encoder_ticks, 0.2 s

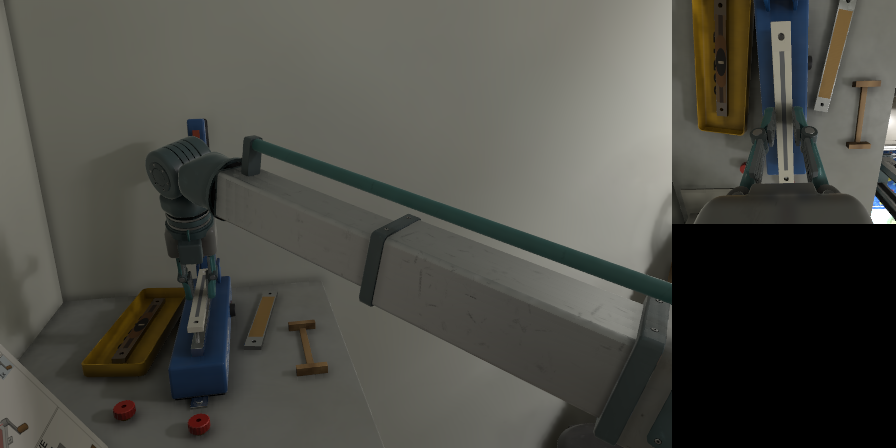R joints 46 100 206 206 -13 -87 43, 651 -687 118, 0 -32 -95, -100 -1 0, 21. Torso joints 485. Base. Camera 556 68 458, -17 -94 -30, -98 18 -1
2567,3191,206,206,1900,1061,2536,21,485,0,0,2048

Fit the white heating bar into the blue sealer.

2567,3186,206,206,1900,1066,2537,9,485,0,0,2048
